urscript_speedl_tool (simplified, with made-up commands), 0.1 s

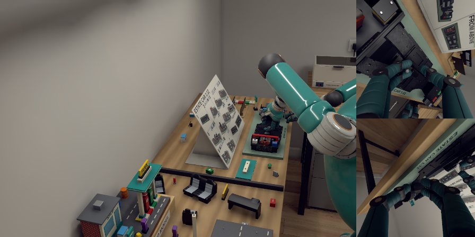R 506 831 1554, -65 63 43, -75 -41 -52, 20, tips 0 -19 145, 12 18 147, -12 18 147. L 372 821 1490, -21 86 46, -39 -50 77, 16, tips 0 17 145, 12 -15 146, -12 -15 146. Base. Camera 1688, -3 46 89, 100 6 0

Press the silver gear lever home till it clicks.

right: speedl(in_tool([0.000, 0.000, 0.000, 0.00, 0.00, 0.00]), a=5)
right: rq_move(215)
right: set_thumb([0.000, 0.000, 0.000])
right: set_index([0.000, 0.000, 0.000])
right: set_middle([0.000, 0.000, 0.000])
left: speedl(in_tool([0.008, 0.000, 0.003, -0.05, 0.15, -0.28]), a=5)
left: rq_move(221)
left: set_thumb([0.000, 0.000, 0.000])
left: set_index([0.000, 0.000, 0.000])
left: set_middle([0.000, 0.000, 0.000])
set_base([0.000, 0.000, 0.00])
